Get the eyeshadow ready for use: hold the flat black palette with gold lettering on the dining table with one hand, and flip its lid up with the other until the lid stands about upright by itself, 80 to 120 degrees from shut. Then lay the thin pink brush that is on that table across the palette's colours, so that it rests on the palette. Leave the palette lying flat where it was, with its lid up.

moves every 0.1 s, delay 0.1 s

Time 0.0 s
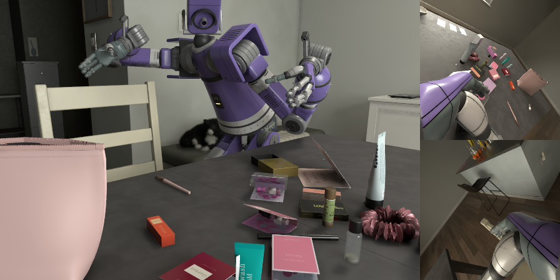C512 R405494528500535406408538514096t515488623i521606624m504606625r487607622e388487628 L547513478410537479467470589096t515512623i521394624m504394625r487393622e582547558

hold
L500500499
L500501496501500500500
L500502490503500500500
L500503482506499499500e509493482
L500505475508498499500e511490474
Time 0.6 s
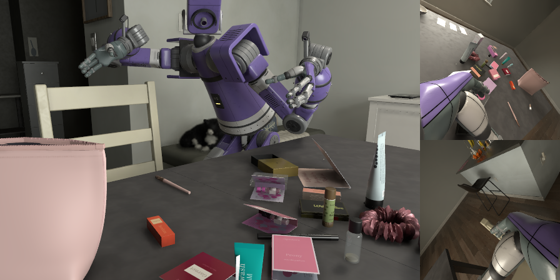C512 R405494528500535406408538514096t515488623i521606624m504606625r487607622e388487628 L547514477410538480467468589096t515512623i521394624m504394625r487393622e583546557

L498507469510497498500e512487469
L497509463512497496500e513482464
L495511458514495494500e513477458
L494514454515493491500e512474455
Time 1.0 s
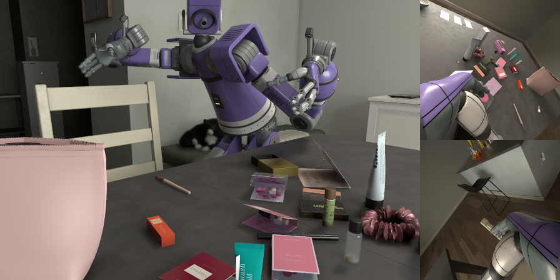C512 R405494528500535406408538514096t515488623i521606624m504606625r487607622e388487628 L547516464411543483463457583096t515512623i521394624m504394625r487393622e588541544

L493515452515491488500e509470452
L493515452514489485500e505466451
L493515451513487482500e501462450
L496514454510485480500e496461452
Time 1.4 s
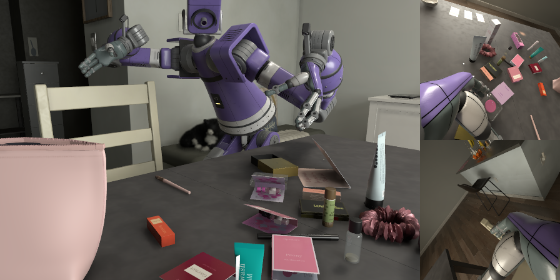C512 R405494528500535406408538514096t515488623i521606624m504606625r487607622e388486628 L544523445421560484447448567096t515512623i521394624m504394625r487393622e592528525

L499511455507484478500e492459454
L502506458504483477500e488460458
L505500461500482475500e483460460
L507495464497483475500
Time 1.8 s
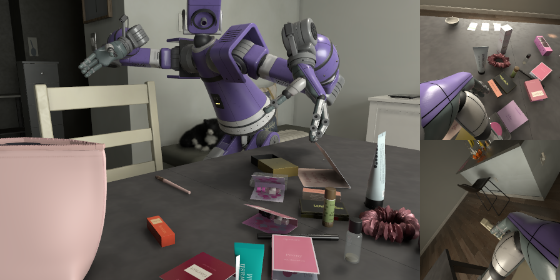C512 R405494528500535406408538514096t515488623i521606624m504606625r487607622e388487628 L545529424451584477418464545096t515512623i521394624m504394625r487393622e586508502

L508489468494484476500
L508485473492486479500
L507482476491488481500
L505483481492491484500
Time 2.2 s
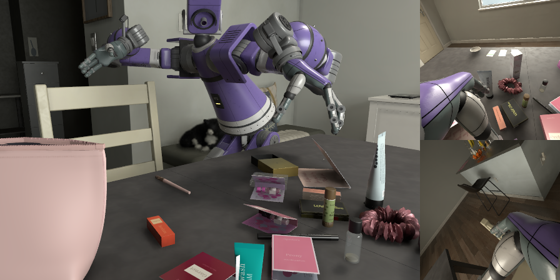C512 R405494528500535406408538514096t515488623i521606624m504606625r487607622e388487628 L549525412482592464405493529096t515512623i521394624m504394625r487393622e580497493

L504485486493493488500
L502489491495496492500
L501493495497498496500
hold
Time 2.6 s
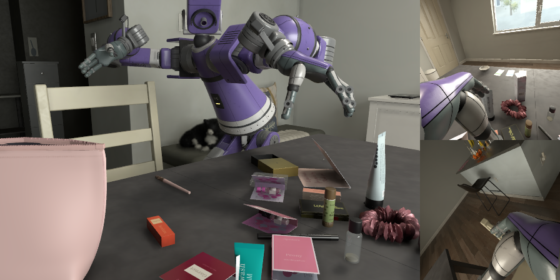C512 R405494528500535406408538514096t515488623i521606624m504606625r487607622e388487628 L551519406503589455403513518096t515512623i521394624m504394625r487393622e574490488

hold
hold
R499498500499498497500
R497494501497496494500r500499500
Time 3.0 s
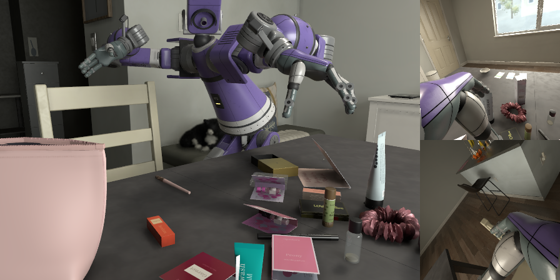C512 R405494528500535406409538514096t515488623i521606624m504606625r487607622e388487628 L551518405504588454403514518096t515512623i521394624m504394625r487393622e574489488

R495490503495493490500t500505501i500497501m500498500
R494486504494490487500t500502501i500498501r500498500
R494485503493489486500t500507502i500495501m500496500
R494485503493488485500t500499500i500499500m500498500r500498500
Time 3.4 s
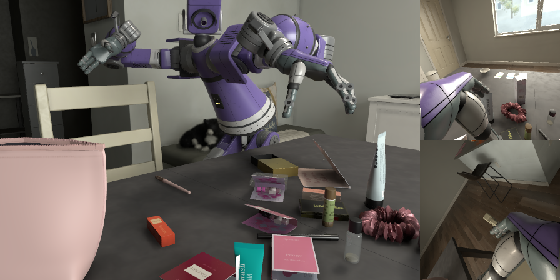C512 R404489529516526405415552501096t515491624i521603625m504605625r487605622e389488636 L551518405504588454403514518096t515512623i521394624m504394625r487393622e574489488

R494486503493488485500t500499500
R494486503492489485500t500499500i500503499m500499500r500498500
R495486502492489485500t500504501
R495486501493489485500t500502500i500504499m500498500r500498500
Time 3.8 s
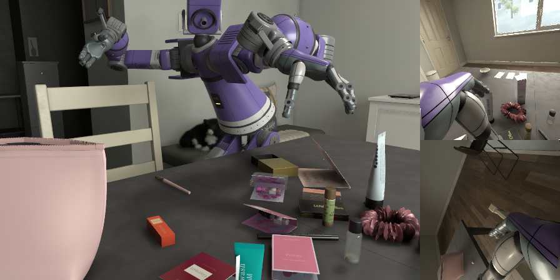C512 R402482530537508408432570479093t515492624i521598627m504602625r488603622e391491647 L551518405504588454403514518096t515512623i521394624m504394625r487393622e574489488

R496487501493489485500t500504501i500503499
R496487501493489485500t500512502i500497500m500496500r500498500
R497488500493488485500t500500499i500499500m500498500
R497487499492488485500t500505500i500499500m500498500r500497500
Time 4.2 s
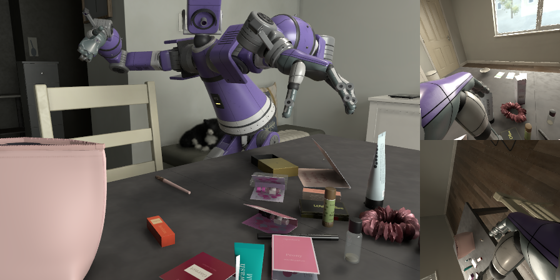C512 R401476531552490415453580462082t515501626i521597626m504599625r488601622e392494649 L551518405504588454403514518096t515512623i521394624m504394625r487393622e574489488

R498488499492489485500t500494498i500501499r500498500
R498488499492489485500t500503500i500498500m500497500r500497500
R499488499493489486500t500511501i500493501m500494500
R500489498493489485500t500500499i500498500m500498500r500498500
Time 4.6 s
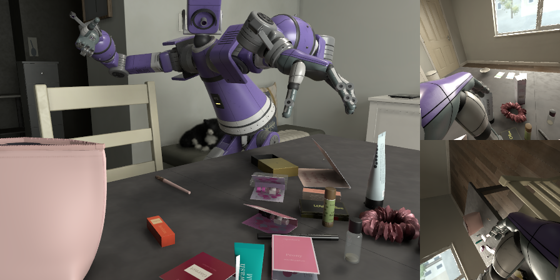C512 R401470531560469426477582447079t515502625i521596626m504596625r488597622e391499645 L551518405504589454403514518096t515512623i521394624m504394625r487393622e574489488

R501489498493489485500t500502500i500499500m500499500e499514487
R501490497493489486500t500494499i500503499r500498500e499513485
R501490497493489486500i500500499
R501491498494490487500m500499500r500498500
